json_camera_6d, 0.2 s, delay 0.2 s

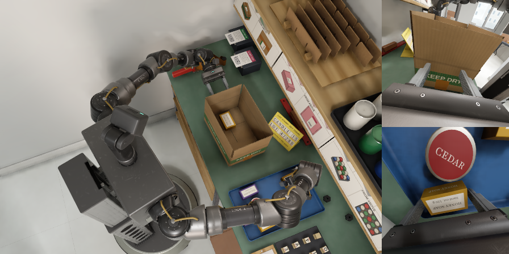R 477 247 1532, -6 22 97, -91 38 -15, 103. L 146 -170 1598, 38 91 -15, -92 36 -14, 70. Base. Camera 1535, -3 -40 -91
{"right": {"position": [0.477, 0.247, 1.532], "rotation": [0.406, 0.896, -0.179, -0.912, 0.384, -0.146], "gripper": 0.103}, "left": {"position": [0.146, -0.170, 1.598], "rotation": [0.069, -0.195, -0.978, -0.922, 0.362, -0.137], "gripper": 0.070}, "base": [0.000, 0.000, 0.000]}

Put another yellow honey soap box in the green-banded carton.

{"right": {"position": [0.477, 0.247, 1.532], "rotation": [0.406, 0.896, -0.179, -0.912, 0.384, -0.145], "gripper": 0.064}, "left": {"position": [0.146, -0.169, 1.598], "rotation": [0.069, -0.195, -0.978, -0.922, 0.362, -0.137], "gripper": 0.070}, "base": [0.000, 0.000, 0.000]}
